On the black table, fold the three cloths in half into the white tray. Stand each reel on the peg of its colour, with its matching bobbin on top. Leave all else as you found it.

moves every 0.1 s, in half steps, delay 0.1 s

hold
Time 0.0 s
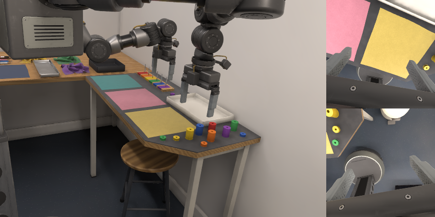C523 R532585453500600500562500421110e544496398 L506594563500600500562500422110e436563537

R499500502500498500500 L500500500500502500500
R500500500500500500500 L500500500500500500500
hold
hold
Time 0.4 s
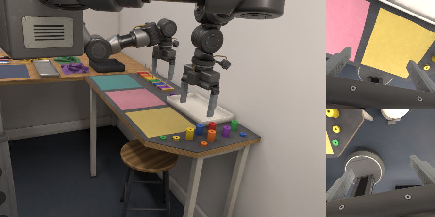C523 R532585453500600500562500421110e544496398 L506594563500600500562500422110e436563537

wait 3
L500498500
L507494501504506498500
L517488501511514496500
L530480501519522495500
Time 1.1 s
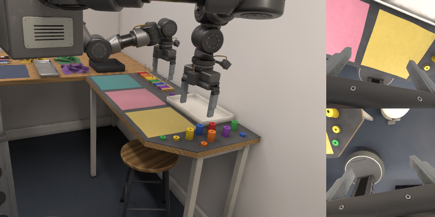C523 R532585453500600500562500421110e544496398 L507593563501600502560501420110e437563537

L543470502526532493500
L555462496532542490500
L564454491537550489500
L571448481543558492500
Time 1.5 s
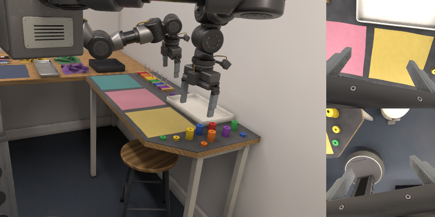C523 R532585453500600500562500421110e544496398 L517586563509597522537517409110e439559539

L577444470548568493500
L578448458549576497500e525458510
L572456448551580501500e527454512
L565466437550584505500e526452516
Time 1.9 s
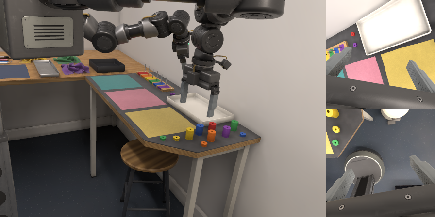C523 R532584453500600500562500421110e544496398 L533575556530584545490550414110e444551541

L559482435548586508500e520452519
L551496438540582508500e517448527
L542512446528576507500e512448533
L530526457514566509500e509448536
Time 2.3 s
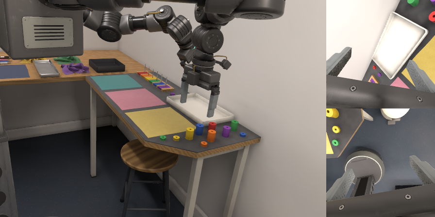C523 R532585453500600500562500421110e544496398 L546572542555570545445571456110e449540545

L516536469507560514500e506448536
L497544482505554519500e502448538
L477550499502550525500e499446538
L460554517499544530500e497446539
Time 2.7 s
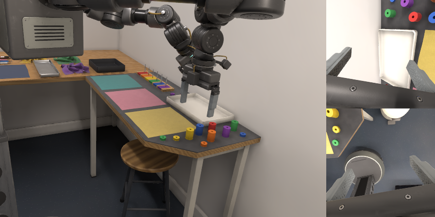C523 R532585453500600500562500421110e544496398 L548580537562575525425565489110e450529553

L445554535498536534500e496444536
L434548549498528537500e494446532
L425540560498522537500e492448532
L420530569495516537500e490448531
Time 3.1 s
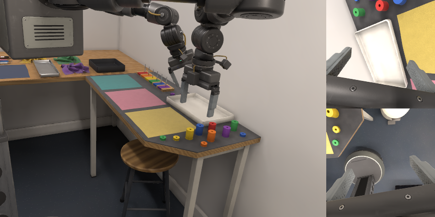C523 R532584453500600500562500421110e544496398 L536591545546588511411545509110e449518560

L417520572495510537500e494448523
L419510570495504535500e493456521
L421502567494500532500e492460519
L428494562494498529500e490462515
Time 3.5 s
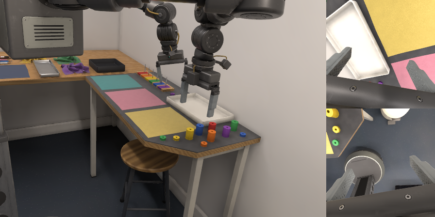C523 R532585453500600500562500421110e544496398 L518595560522597505403521514110e447508566

L436488556494496526500e494468511
L445488545495496522500e495476509
L457488537496496517500e496480507
Re500498500 L467490527497496510500e495484506
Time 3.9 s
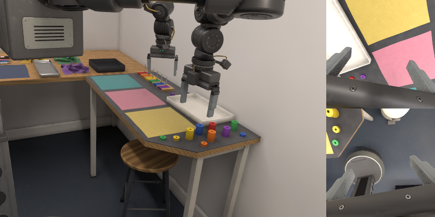C523 R532585453500600500562500421110e544496398 L505593571505600501401505511110e445501570

L478492518498496506500e496488505
Re500494503 L488496508499498504500e501492498
L494504501e502502494
hold
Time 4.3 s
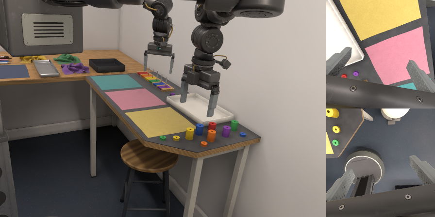C523 R532585453500600500562500421110e544495398 L501593574500600500400500509110e444498571

hold
hold
hold
R496500505500496500475 L499500502500500500475
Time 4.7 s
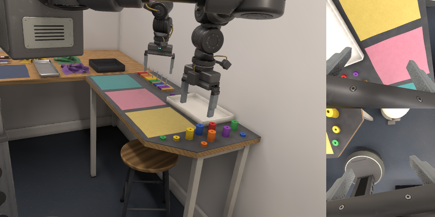C523 R532585453500600500562500421110e544496398 L501592574500600500400500509110e444498570

R494500508500490500500e500488516 L500500500
R490502515500482500500e502480523
R487502523500476500500e503474531
R484502526500470500500e501476540
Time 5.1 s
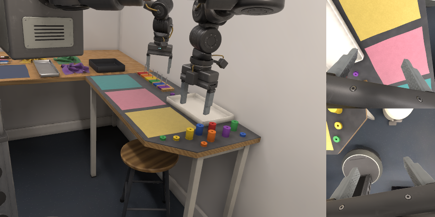C523 R531585455500600500569500427085e544494400 L501592574500600500400500509085e444498570

R484500526500468500500e501484537 L499500502
R484502526500470500500
R483502527500470500500
R484502526500470500500
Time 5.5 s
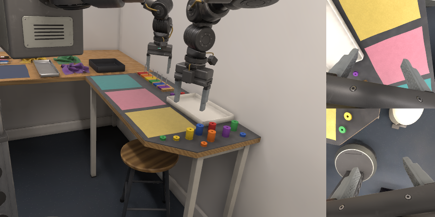C523 R527585461500600500584500445085e544490408 L501592574500600500400500509085e444498570

R485502524500472500500
R489502517500480500500
R494502511502488501500
R496500505502494501500
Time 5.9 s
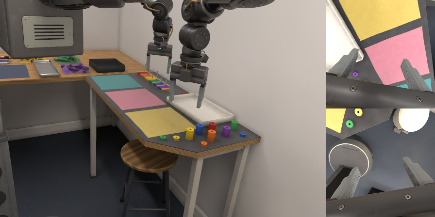C523 R524586465500600500592500461085e544491414 L501592574500600500400500509085e444498570

hold
hold
hold
R494502513500498500497 L497500500498500499497
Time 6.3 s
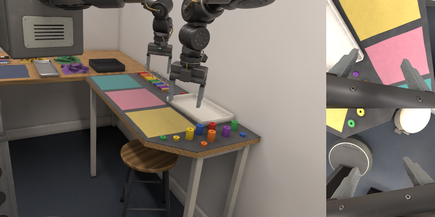C523 R524586465500600500593500462085e544491415 L501592574500600500400500509085e444498570

R489502529500494500493
R479504553498490499500 L497500500500496500500
R473506574498486499491e490500585 L496500502500494500490
R468508585500484500500e484500591 L496500502500496500500
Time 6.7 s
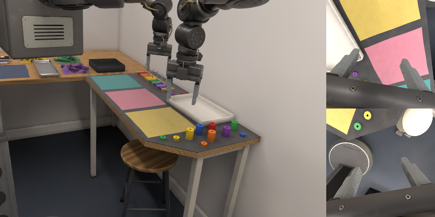C523 R521587474500600500595500468073e544491422 L501592574500600500400500507075e444498571

R467508590500484500494e480504590 L495500503500496500494
R464508590500482500500e474506590 L496500502500494500500
R464508590501482498495e469506591 L496498499500494500494
R467508590501484498500e466506586 L496498499500496500500
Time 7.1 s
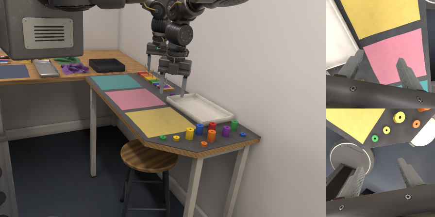C523 R513589493500600500598500480062e539492442 L500592574500600500400500503061e443499572

R467508590502484501494e461508582 L496500499500496500495
R466508591502482501500 L496502502500496500500
R466506588500482500495 L496500502500496500495
R466508586500484500500 L497500500500494500500
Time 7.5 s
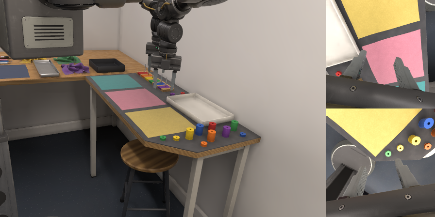C523 R506590512500600500600500493051e530494461 L499592575500600500400500500051e442498573

R469506581501486498500 L497498500
R477504562501488498500 L497498500500496500500
R487502538501492498500
R494502516
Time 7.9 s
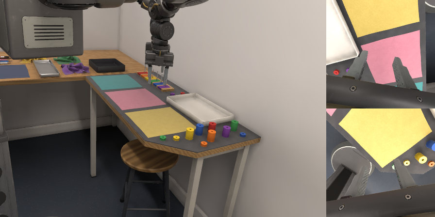C523 R500592527500600499600500503050e519496475 L498592575500600500400500497050e441498574

R499500504502500501497 L500500497500500500497
hold
L500500500
hold
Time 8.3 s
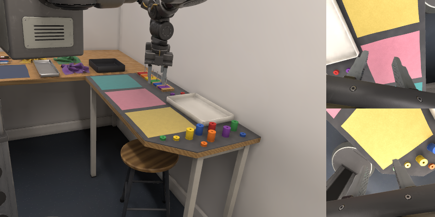C523 R500592529500600500600500503047e518497476 L498592574500600500400500497047e441499574

hold
hold
hold
B500500502
B500500508
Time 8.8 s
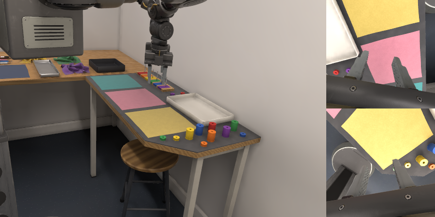C523 R500592529500600500600500503047e518497476 L498592575500600500400500497047e441499574

B500500518
B500500528
L496500505 B500500537
B500500545
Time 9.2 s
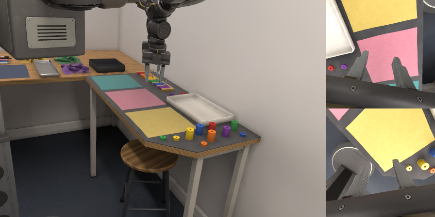C523 R496592533499600500600500508047e516497482 L492592579500600500400500492047e435499576

R496500502 B500500552
B500500558
L498498499 B500500565
B500500571
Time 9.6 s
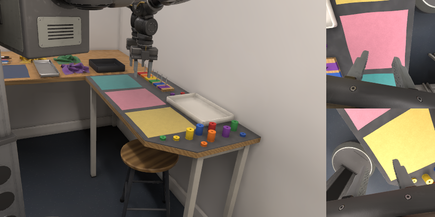C523 R482592548500600500597500523047e510497500 L471592593500600500403500477047e415499581

L497500500 B500500575
R499500502501498498500 B500500577
L498500499 B500500580
R498498499500500500500 L498498499 B500500581
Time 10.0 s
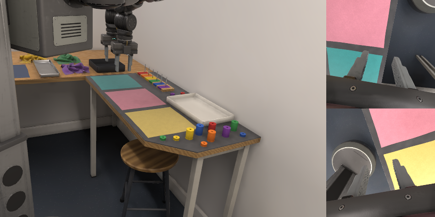C523 R458592565500600500589500545047e496497525 L437592606500600500410500456047e386499582

B500500581
B500500580
B500500578
B500500574
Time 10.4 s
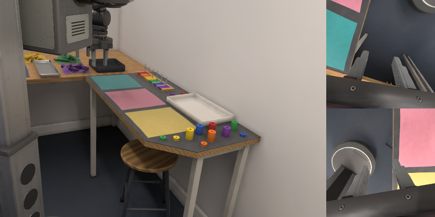C523 R428592576500600500576500565047e474497547 L398592611500600500424500435047e354498575

B500500569
B500500565
B500500559
R503500500 L501500498 B500500551
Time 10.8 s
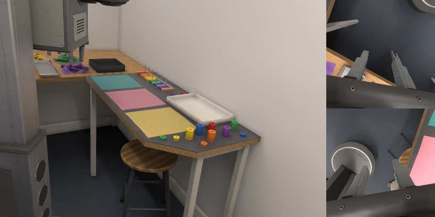C523 R400592580500600500560500580047e452497561 L363592608500600500439500420047e328498563

R503500500 L503500500 B500500543
B500500535
B500500526
R503500500 L503500500 B500500517
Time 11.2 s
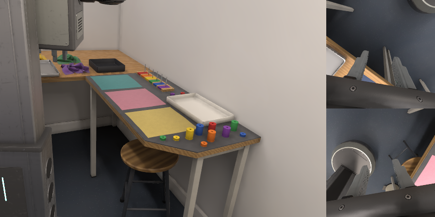C523 R382592579500600500549500587047e437497568 L342592602501600500451500413047e313499553

R504500501 L504500501 B500500508
B506500502
R503500500 B518500499
B531500499
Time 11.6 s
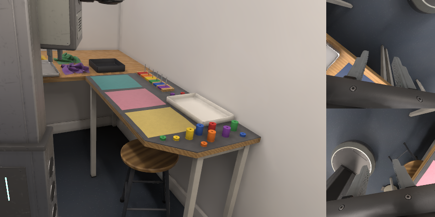C523 R379592579500600500546500589047e433497570 L338592601500600500454501411047e310499551

B543500499
B551500499
B555500499
B553500499
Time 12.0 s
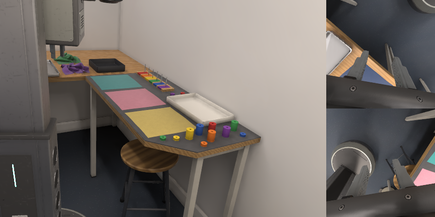C523 R376592597500600500546500589047e431497587 L335592618500600500453500411047e308499568

B547500499
B538500500
B526500500
B512500499
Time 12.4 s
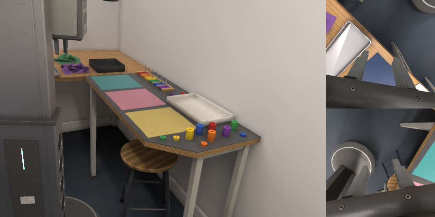C523 R373592618500600500546500589047e428497607 L332593639500600500453500412047e305499589

B505500494
B506500483
B511500468
R505502507 L505502507 B516499455
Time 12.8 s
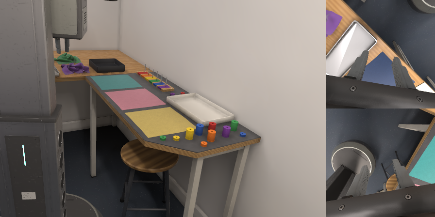C523 R375592621500600500548500588047e429497611 L335592643501600500451501413047e306499595

L507506511 B521499445
B525499437
R504500498 B527498430
R501498496500502500500 B528498426
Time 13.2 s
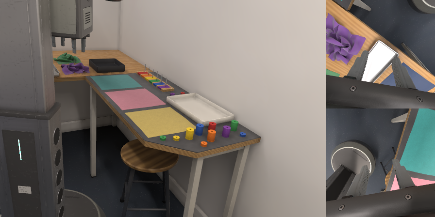C523 R396592632500600500562500579047e448497611 L360592660501600500438500421047e324499616

R503498497 B528498426
L503500500 B527498429
B526498431
B524499439
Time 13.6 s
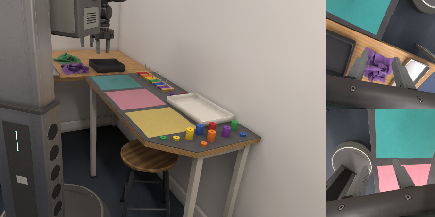C523 R427592638500600500578500562047e473497607 L398592674500600500422500437047e353499639

B520499449
B515499459
R494498498 L494498498 B510499472
B506500486
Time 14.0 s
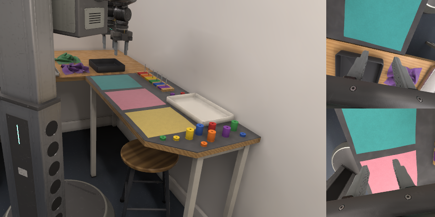C523 R450592639500600500587500549047e489497601 L427592679500600500413500451047e377499652

L493498499
L494498501
R497498500500498500500
R500500500
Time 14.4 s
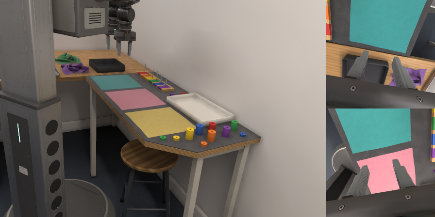C523 R452592639500600500588500547047e492497601 L430592680500600500412500453047e380499654

hold
hold
hold
hold
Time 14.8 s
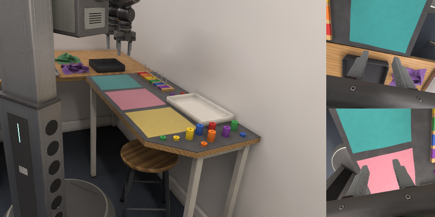C523 R452592639500600500588500548047e492497601 L430592680500600500412500453047e380499654

hold
R500510500e500510500 L500510500e500510500
R500526500e500526500 L500526500e500526500
R500540500e500540500 L500540500e500540500
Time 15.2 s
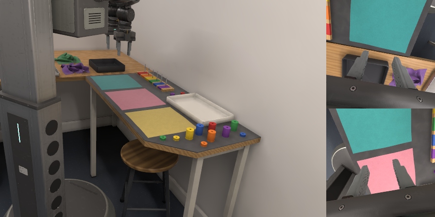C523 R452593639500600500588500548047e492498601 L430593680500600500412500453047e380499654

R500550500e500548500 L500550500e502546501
R500550500e500548500 L500550500e501548498
R500540500e500540500 L500542500e500542500
R501538498e500538500 L501538498e500540500
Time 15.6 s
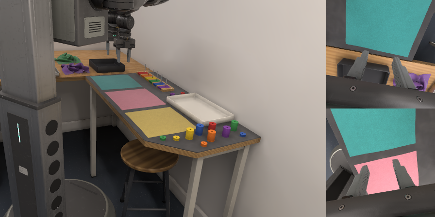C523 R452603639500600500588500548047e491507601 L430603680500600500412500453047e380509654

R501542498e500542500 L500540500e500542500
R500540500e500540500 L500540500e500540500
R499538502e500538500 L500538500e500538500
R500530500e500534500 L500530500e497532500
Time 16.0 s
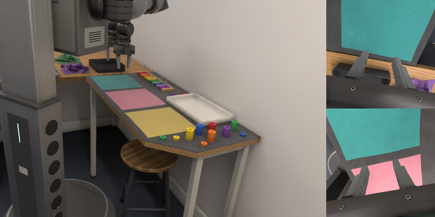C523 R452612639500600500588500548047e491516601 L430612680500600500412500453047e380518654

R498516499e501520498 L500516500e499522502
hold
R500498500
hold
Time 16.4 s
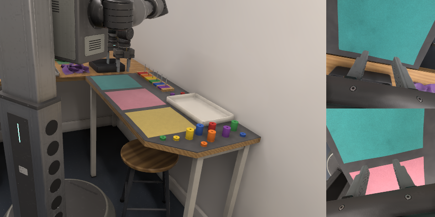C523 R452616639500600500588500548047e492520601 L430616680500600500412500453047e380522654

hold
R497516503 L497514503
R495532506 L495530506
R491554511 L491552514
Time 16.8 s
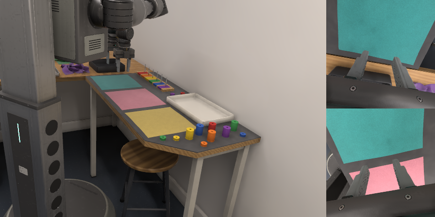C523 R452617640500600500588500548047e491521601 L430617680500600500412500453047e380523654

R490568518 L489568517
R491568514 L490568515
R494560511 L495560509
R496548505 L497546503
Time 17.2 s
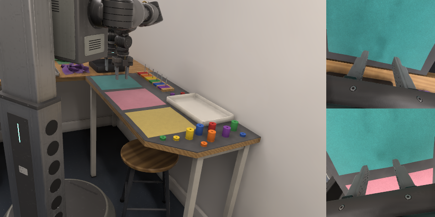C523 R450630642500600499588501548047e486531602 L428630683500600499412500453047e382533653

R500540500 L498538499
R501528498 L500530500
R500522500 L502524501
R499512502 L500514500
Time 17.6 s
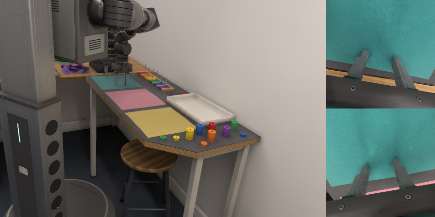C523 R450639643500600499588500548047e483538602 L428638683500600500412500453047e384539651

R500506500
hold
hold
R500506500500500500494 L500508500500500500493
hold
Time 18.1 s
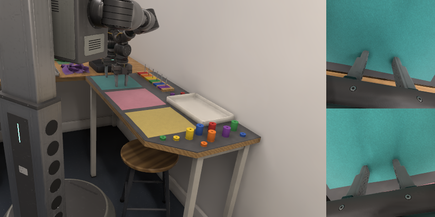C523 R450639643500600500588500548047e482539602 L428639684500600500412500453047e385540650

hold
hold
R502506501500500500494 L500508500500500500495
hold
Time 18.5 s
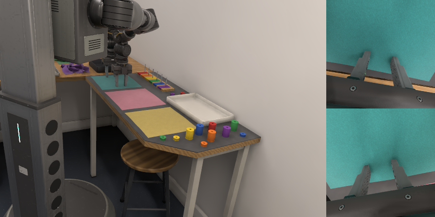C523 R450639643500600500588500548042e482539602 L428639683500600500412500453041e385540650

hold
hold
R500506500500500500495 L500508500500500500494
hold
hold
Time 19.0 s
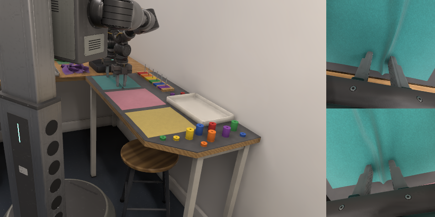C523 R449639643500600500588500548032e483539602 L428639683500600500412500453032e385540650

hold
R502506501500500500494 L500508500498500499494
hold
hold
hold
